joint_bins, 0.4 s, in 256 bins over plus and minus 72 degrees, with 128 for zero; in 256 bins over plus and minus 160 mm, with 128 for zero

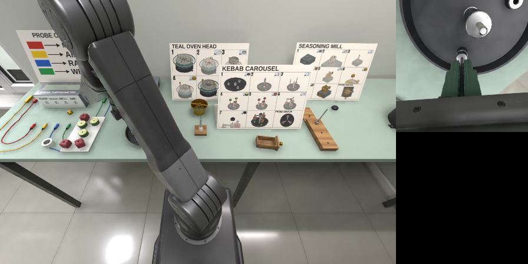R joints -48 38 91 0 51 92, 426 308 931, 0 0 -100, -70 -71 0, 5. Torso joints 469. Base. Head 0 50. Camera -92 2 1506, 64 0 -77, 0 -100 0

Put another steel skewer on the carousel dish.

128 128 128 128 128 128 53 128 128 128 128 128 128
